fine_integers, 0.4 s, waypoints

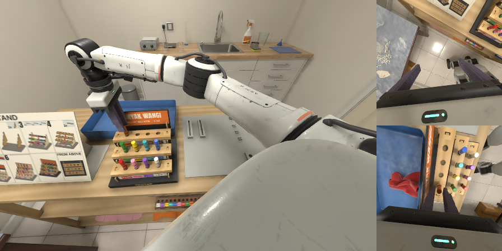R 576 -53 200, 0 0 -100, -84 53 0, 25. L 380 330 324, 0 0 -100, 0 -100 0, 128. Base. Head -37 45. Camera 135 -49 557, 56 -43 -71, -60 -80 0
57629,-5299,20041,-15127,27477,43,2464,38009,33003,32408,31407,20,-6,12800,0,0,0,-6467,7858

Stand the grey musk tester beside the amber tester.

55048,-7905,23142,-15137,27482,42,2464,38007,33007,32408,31407,18,-1,12800,-17,-5,-4,-6462,7859
